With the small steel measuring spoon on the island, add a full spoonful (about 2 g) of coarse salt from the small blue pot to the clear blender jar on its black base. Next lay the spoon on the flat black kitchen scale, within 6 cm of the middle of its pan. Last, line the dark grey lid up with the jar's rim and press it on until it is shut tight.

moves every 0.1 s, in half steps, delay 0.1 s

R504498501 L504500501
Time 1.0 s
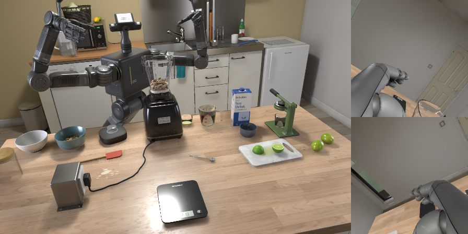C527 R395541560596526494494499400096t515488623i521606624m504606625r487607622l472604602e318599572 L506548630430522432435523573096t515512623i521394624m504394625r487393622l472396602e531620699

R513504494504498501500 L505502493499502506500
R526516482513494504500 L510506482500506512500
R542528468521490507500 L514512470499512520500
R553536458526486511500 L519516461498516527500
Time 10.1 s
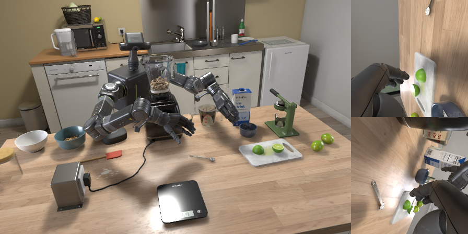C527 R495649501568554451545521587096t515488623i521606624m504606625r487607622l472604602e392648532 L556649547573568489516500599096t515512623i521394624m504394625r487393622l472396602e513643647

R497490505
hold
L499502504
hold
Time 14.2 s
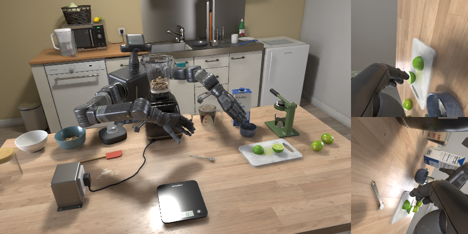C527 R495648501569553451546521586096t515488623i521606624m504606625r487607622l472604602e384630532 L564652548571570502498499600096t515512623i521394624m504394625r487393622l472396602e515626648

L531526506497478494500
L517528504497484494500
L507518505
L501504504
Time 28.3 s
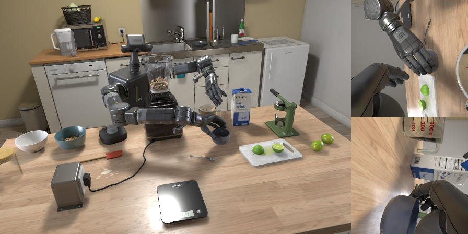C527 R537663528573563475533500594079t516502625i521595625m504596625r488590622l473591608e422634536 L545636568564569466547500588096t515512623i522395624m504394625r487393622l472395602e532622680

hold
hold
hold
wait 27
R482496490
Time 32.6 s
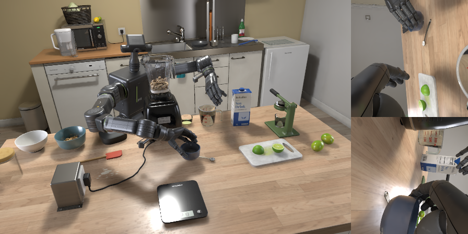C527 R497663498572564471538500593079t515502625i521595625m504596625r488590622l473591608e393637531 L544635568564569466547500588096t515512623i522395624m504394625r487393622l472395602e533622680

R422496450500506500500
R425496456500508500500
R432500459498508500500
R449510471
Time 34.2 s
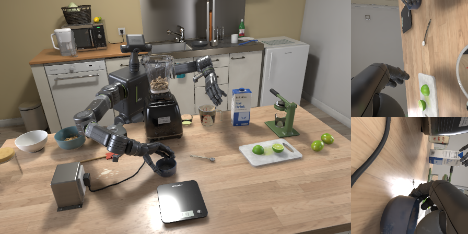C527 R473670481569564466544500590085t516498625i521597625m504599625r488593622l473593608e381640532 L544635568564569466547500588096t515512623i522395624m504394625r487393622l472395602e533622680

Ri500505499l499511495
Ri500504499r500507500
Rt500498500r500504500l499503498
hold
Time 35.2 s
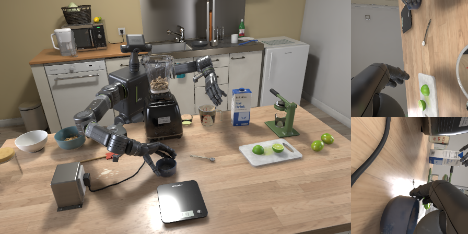C527 R473670481569564466544500590096t515488623i522606624m504606625r487607622l472602604e381640532 L544636568564569466547500588096t515512623i522395624m504394625r487393622l472395602e533622680

R495478505
R493468507
R493460509e496484501
R508452515498500500500e504480499
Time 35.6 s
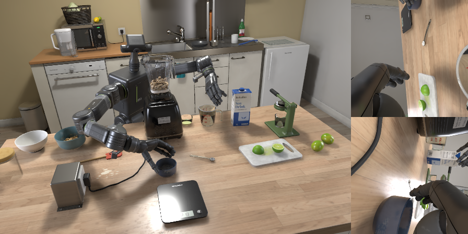C527 R472665482569564466544500590096t515488623i522606624m504606625r487607622l472602604e380639532 L544636568564569466547500588096t515512623i522395624m504394625r487393622l472395602e533622680

R527454520498498500500e518482498
R540472523498496500500
R541492519496496503500
R526498513
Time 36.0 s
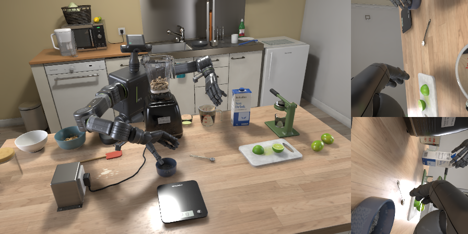C527 R478658485569564466543502590096t515488623i522606624m504606625r487607622l472602604e382635532 L545636568564569466547500588096t515512623i522395624m504394625r487393622l472395602e533622680

hold
hold
R498496502
hold
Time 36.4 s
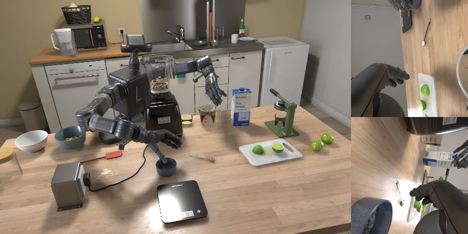C527 R480658486569564466542503591096t515488623i522606624m504606625r487607622l472602604e384635531 L544635568564569466547500588096t515512623i522395624m504394625r487393622l472395602e533622680

hold
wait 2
Ri499500500
Rm500493500r500499500
Ri497500500m500470495r500479501l500496502
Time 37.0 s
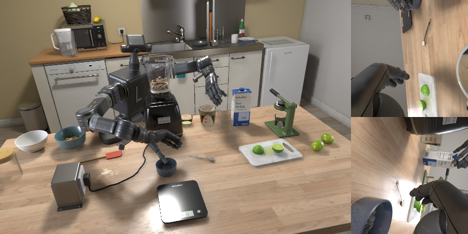C527 R480658486569564466542503591096t515488623i521606624m504606625r487607622l472602604e384635531 L544636568564569466547500588096t515512623i522395624m504394625r487393622l472395602e533622680

Ri495500500m501446475r501448487l503465504
Ri495500500m502448459r502437457l506441485
Ri497500500m500469457r502458447l506446457
Rm500490476r501486459l501474455
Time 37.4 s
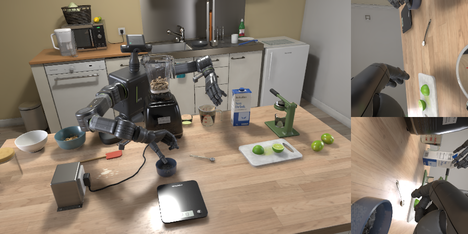C527 R480658486569564466542503591074t515488623i516606624m505548594r489545595l478552600e384635531 L544636568564569466547500588096t515512623i522395624m504394625r487393622l472395602e533622680

Rm501497492r500499483l501497472
Rm501500495r501500495l501501493
Rl500501497
Rt500503501l501500497
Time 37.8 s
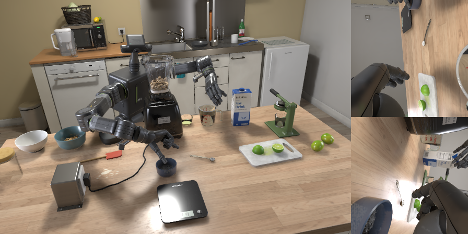C527 R480658486569564466542503591072t515488623i516605624m506543576r490540567l478539562e384635531 L544636568564569466547500588096t515512623i522395624m504394625r487393622l472395602e533622680

R505496505t500510502i499495502
R516498510500502502500t500512501i499489501
R529496516499504506500t500512500i499489501
R537492521497504508500t500509497i500489498
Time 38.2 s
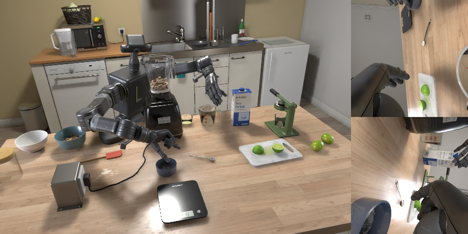C527 R483659487568565465543503590057t515498625i515597626m506544574r490540566l479539559e385635531 L544635568564569466547500588096t515512623i522395624m504394625r487393622l472395602e533622680

R541488522495504511500t500509492i500489490
R541488522493506511500t501512484i501487484
R544488524496506513500t501510485i501489485
R546488524496506513500t501509489i502490491e543474504
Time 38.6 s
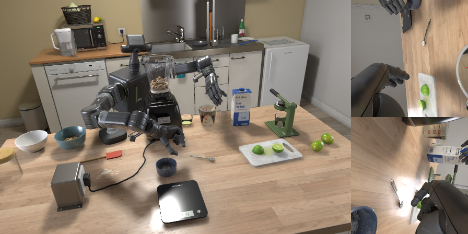C527 R492657491561569460546510588034t516513613i515580613m506544574r490540566l479539559e391633531 L545636568564569466547500588096t515512623i522395624m504394625r487393622l472395602e533622680

R545492522498506512500t501511496i502490497
R545492522501504510500t501508499i501495500
R545498520503502508500t500503500i500495500
R545500518505500505500i500497500
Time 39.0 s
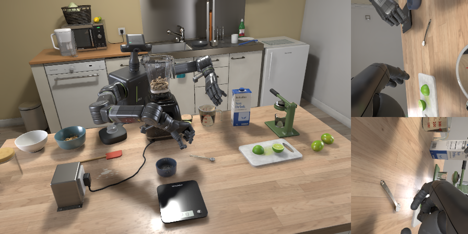C527 R502656495553574459548514587019t517524607i517571608m506544574r490540566l479539559e401628532 L544636568564569466547500588096t515512623i522395624m504394625r487393622l472395602e532622680

R543504518506498503500t500499500
R543506518508498499500t500502500
R540512515509496495500t500501499i500498499r500500499
R538518511511496492500t500505498i501495498m500500498r500500498l500501498
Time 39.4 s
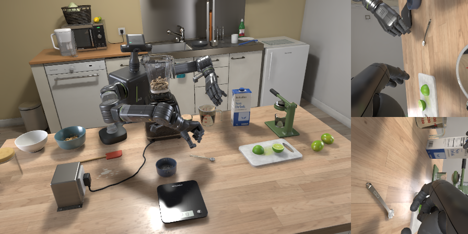C527 R511658499553577464546510588017t517524607i517568608m506544574r490540566l479539559e412628534 L544636568564569466547500588096t515512623i522395624m504394625r487393622l472395602e532622680

R534524509509496493500t500501500i500499500m499500500r499500500l500501500
R527528508507496493500t500504500i500498500m500500499r500501499l500500499
R517528508505496493500t500500501i499503501m500500501r500500501l500500501
R509524505m500500501
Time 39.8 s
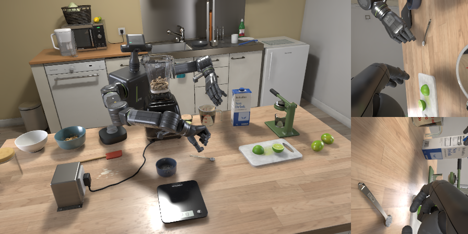C527 R518664500558576471544501590012t517527606i518565607m506544573r490540565l479540559e421633536 L545636568564569466547500588096t515512623i522395624m504394625r487393622l472395602e532622680

R503514504l500500501
R499504504500500498500
R499498504
hold
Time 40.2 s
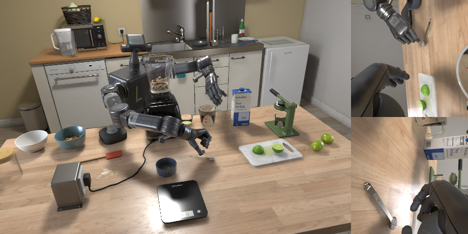C527 R519667500559575472543500590014t517526606i517568607m506544574r490540566l478539559e422635536 L544635568564569466547500588096t515512623i522395624m504394625r487393622l472395602e532621680

hold
hold
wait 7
R499514504
R499532504e506510497
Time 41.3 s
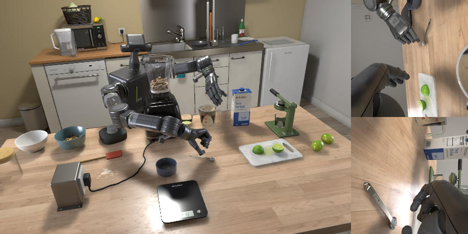C527 R519667500559575471543500590014t517526606i517568607m506544574r490540566l478539559e421635536 L544636568564569466547500588096t515512623i522395624m504394625r487393622l472395602e532622680

R499538504500500502500
R498532502
R499526504
R499518504
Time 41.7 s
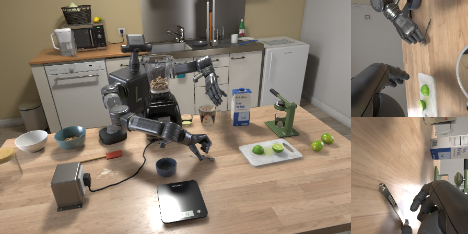C527 R519675500559576472543500590014t517526606i517568607m506544574r490540566l478539559e421638536 L544636568564569466547500588096t515512623i522395624m504394625r487393622l472395602e532622680

R499512504
R499508504
R499504504
R498500502
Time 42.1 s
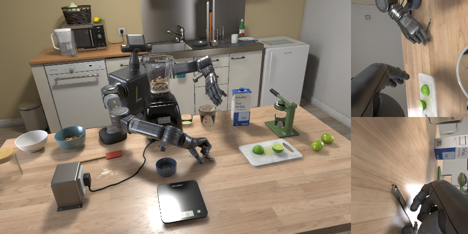C527 R519679501559576472543500590014t517526606i517568607m506544574r490540566l478539559e421640536 L544635568564569466547500588096t515512623i522395624m504394625r487393622l472395602e532622680

Rt501500500
hold
hold
Ri500500501
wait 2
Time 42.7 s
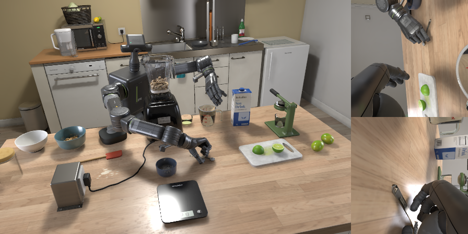C527 R519679501559576472543500590014t517527606i517568608m506544574r490540566l478539559e421640536 L544635568564569466547500588096t515512623i522395624m504394625r487393622l472395602e532622680

R500498502
R500496502t501502500i500497500
Rt501505500i501495500
hold
Rt500503500i501495500
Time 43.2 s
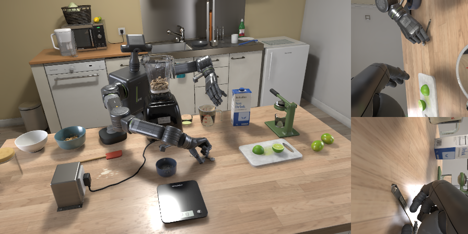C527 R519679500559576472543500590010t518529606i518565608m506544574r490540566l478539559e421640536 L544636568564569466547500588096t515512623i522395624m504394625r487393622l472395602e532622680

Ri500495500
Rt499501500i500495500
Rt500502500i501495500
Rt500503500i501495500
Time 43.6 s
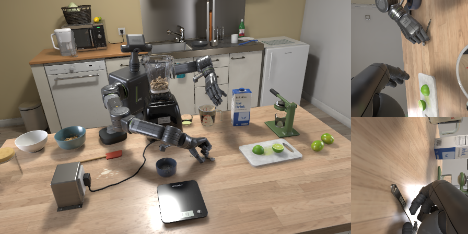C527 R519679500559576472543500590005t517532606i518560608m506544574r490540566l478539559e421640536 L544635568564569466547500588096t515512623i522395624m504394625r487393622l472395602e532622680

Rt500504500i500495500
Ri500495500
Ri500497500
Rt500501498i500498498r500500499
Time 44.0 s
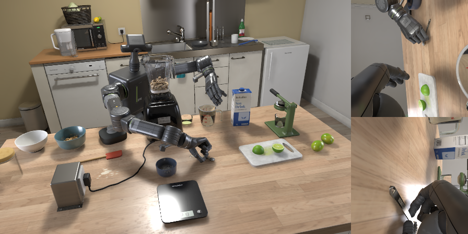C527 R519678500559576472543500590000t517535607i519555608m506543574r490540566l478539559e421640536 L544635568564569466547500588096t515512623i522395624m504394625r487393622l472395602e532622680

Rt501504497i501495496m500500497r500500497l501500498
Rt501506496i501493495
Rt501504498i501496498m500500497r500500497l501500497
R501492504t500502500i500497500m500500497r500500497
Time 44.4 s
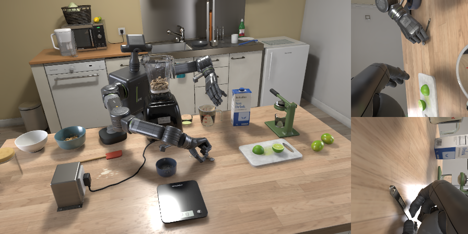C527 R519679500559576472543500590000t518535605i519554607m506544571r490540564l479539558e421640536 L544636568564569466547500588096t515512623i522395624m504394625r487393622l472395602e532622680

R499486504m500500497r500500497l500500498
R499482504m500500497r500500497l500500498
R498480502m500500497r500501498l500500498
R501476504
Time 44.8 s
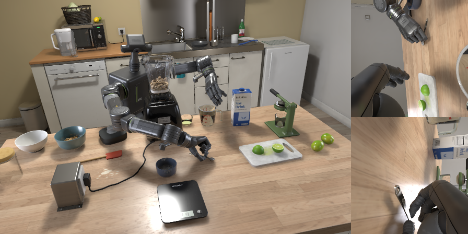C527 R519676500559576472543500590000t517535606i519554608m506544568r491540560l479540555e421639536 L544635568564569466547500588096t515512623i522395624m504394625r487393622l472395602e532622680

R501472504m500501498r499501499l500501498
R499470504
R499472504
R499482504r500502499
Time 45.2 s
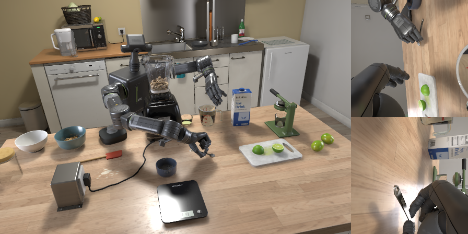C527 R519671500559576472543500590000t517535606i519554608m506545566r490541559l478540553e422637536 L544635568564569466547500588096t515512623i522395624m504394625r487393622l472395602e532622680

R499492504
hold
hold
hold
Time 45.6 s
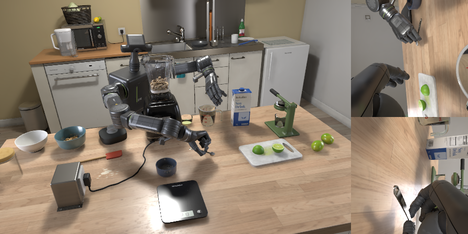C527 R519670500559576472543500590000t517535606i519554608m506545565r490542558l478541553e422636536 L544636568564569466547500588096t515512623i522395624m504394625r487393622l472395602e532622680

hold
hold
hold
hold
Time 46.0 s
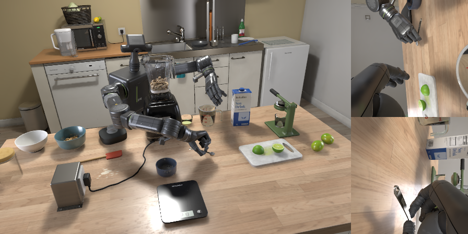C527 R519670500559576472543500590000t517535606i519554608m506545565r490542558l478541553e422636536 L544635568564569466547500588096t515512623i522395624m504394625r487393622l472395602e532622680

hold
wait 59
R490484499500508498500
R477470497502518498500
R458458492504526497500e431476481
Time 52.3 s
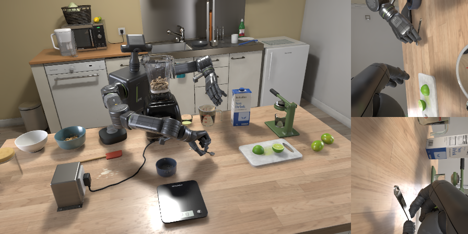C527 R519669500558576470545500589000t517535606i519554608m506545565r490542558l478541553e420636536 L545636568564569466547500588096t515512623i522395624m504394625r487393622l472395602e532622680

R446454487504532497500
R439456484506534497500
R439462482506536497500
R441468480506536499500
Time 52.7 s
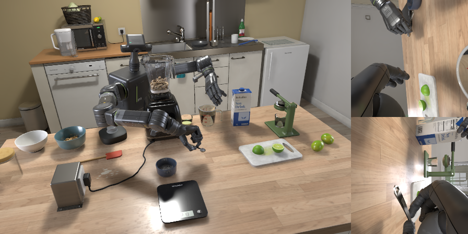C527 R508660496552576460564496577000t517535606i519554608m506545565r490542558l478541553e402631532 L544635568564569466547500588096t515512623i522395624m504394625r487393622l472395602e532622680

R445472479506536499500t501503499i501497497
R451476479506536497500
R455480480506536497500
R459484483508538499500e462484505
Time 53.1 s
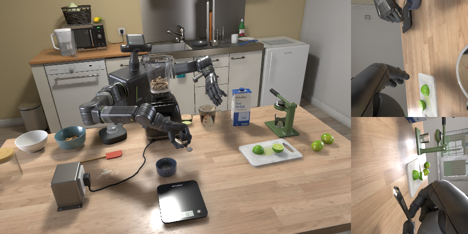C527 R495655491541577451583492556000t518535606i519554607m506545565r490542558l478541553e388628532 L544636568564569466547500588096t515512623i522395624m504394625r487393622l472395602e532622680

R466488485508538499500i500497499e472484504
R470490486506538499500e479484507
R472494486506538499500
R478496489506536499500
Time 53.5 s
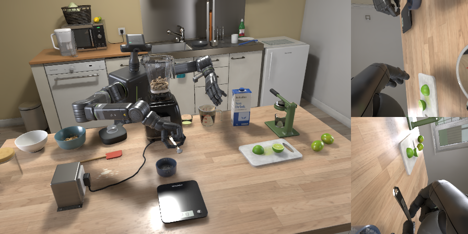C527 R488653487529579446594489534000t518535606i519554607m506545565r490542558l478541553e381625533 L544635568564569466547500588096t515512623i522395624m504394625r487393622l472395602e532622680

R483498492508536499500
R485500494508538499500
R485500494508538499500
R490502497508536499500
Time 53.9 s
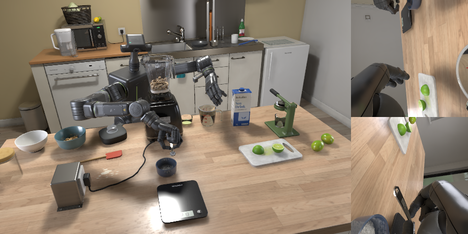C527 R482653483512582444599487502000t518535606i519554607m506545565r490542558l478541553e380623534 L544636568564569466547500588096t515512623i522395624m504394625r487393622l472395602e532622680

R492502499508536501500
R494502501508538501500e524484501
R494504501508538501500
R497506505508536501500
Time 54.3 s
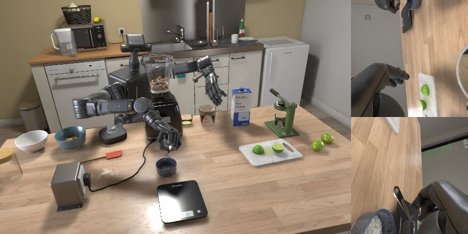C527 R480654482499585448597488478000t518535606i519554607m506545565r490542558l478541553e383621534 L544635568564569466547500588096t515512623i522395624m504394625r487393622l472395602e533622680

R497506505508536501500
R499506506510536501500
R499506508510536501500e539484503
R499506510510536503500e541482504
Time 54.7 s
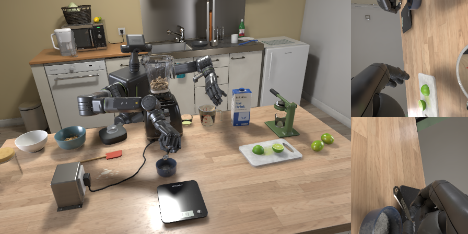C527 R479657483483589458585491448000t518535606i519554607m506545565r490542558l478541553e389618534 L544635568564569466547500588096t515512623i522395624m504394625r487393622l472395602e533622680

R502506512510536503500e545488504
R502508512510536503500e545488506
R502512512512534502500
R499504508515526494500
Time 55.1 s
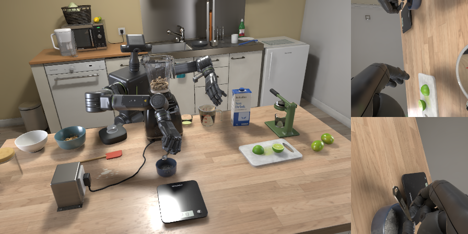C527 R478659485472592471568498427000t518535606i519554607m506545565r490542558l478541553e398615535 L544636568564569466547500588096t515512623i522395624m504394625r487393622l472395602e533622680

R497500506520516483500
R492494501523508477500
R492492499522502473500
R494492497522500471500
